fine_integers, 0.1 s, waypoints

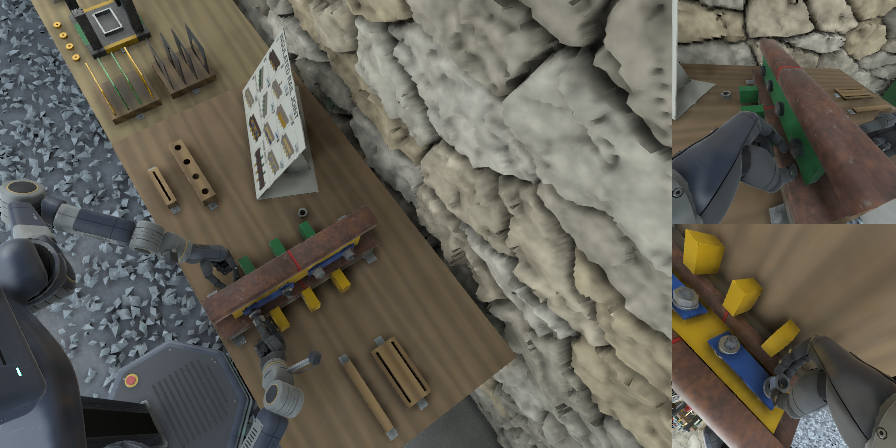R 413 -31 82, 1 100 -8, 27 -8 -96, 20, tips 14 28 124, 24 62 125, 5 64 125, -10 43 56, -22 42 51. L 394 108 90, 0 -71 -71, -100 0 0, 9, tips 15 -30 124, 15 -65 126, 6 -43 74, -10 -40 66, -21 -39 60. Base. Camera 374 -294 1286, 27 30 -91, 83 -55 7
41275,-3134,8239,-16460,-2172,-2157,1981,1439,2787,12405,2404,6150,12510,538,6386,12516,-1000,4333,5577,-2190,4205,5102,39365,10767,9031,17588,-17624,7336,934,1517,-2963,12434,1520,-6455,12571,641,-4339,7439,-994,-4025,6645,-2133,-3915,5995,0,0,0

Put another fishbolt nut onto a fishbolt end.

41322,-2099,8284,-16492,-2116,-2167,498,1441,4188,12007,2303,5718,12315,539,5466,12135,-1012,4361,5560,-2117,4097,5241,39400,10305,8933,17612,-17604,7243,921,1534,-2977,12484,1487,-6490,12482,628,-4417,7393,-997,-4025,6650,-2092,-3845,5941,60,-1,0
